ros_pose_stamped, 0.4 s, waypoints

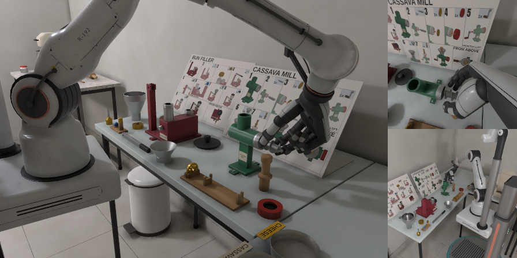R 580 -207 113, -44 47 -77, 89 9 -45, 47, tips 22 33 177, 34 101 178, 9 100 178, -14 58 92, -31 56 82. Base. Camera 18 -755 435, 47 81 -35, 87 -50 0
pose: {position: {x: 0.5796, y: -0.2066, z: 0.1130}, orientation: {x: -0.674, y: -0.655, z: -0.006, w: 0.342}}
gripper: {position: 0.0465}
thumb: {thumb_x: 0.0215, thumb_y: 0.0326, thumb_z: 0.1767}
index: {index_x: 0.0338, index_y: 0.1006, index_z: 0.1781}
middle: {middle_x: 0.0090, middle_y: 0.1002, middle_z: 0.1779}
ring: {ring_x: -0.0140, ring_y: 0.0580, ring_z: 0.0924}
little: {little_x: -0.0307, little_y: 0.0557, little_z: 0.0820}
base: {forward: 0.0000, left: 0.0000, turn_left: 0.000}

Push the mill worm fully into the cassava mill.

pose: {position: {x: 0.5844, y: -0.2460, z: 0.1129}, orientation: {x: -0.674, y: -0.655, z: -0.007, w: 0.342}}
gripper: {position: 0.0461}
thumb: {thumb_x: 0.0215, thumb_y: 0.0330, thumb_z: 0.1766}
index: {index_x: 0.0337, index_y: 0.1005, index_z: 0.1781}
middle: {middle_x: 0.0090, middle_y: 0.0996, middle_z: 0.1783}
ring: {ring_x: -0.0140, ring_y: 0.0571, ring_z: 0.0942}
little: {little_x: -0.0301, little_y: 0.0557, little_z: 0.0842}
base: {forward: 0.0000, left: 0.0009, turn_left: 0.000}
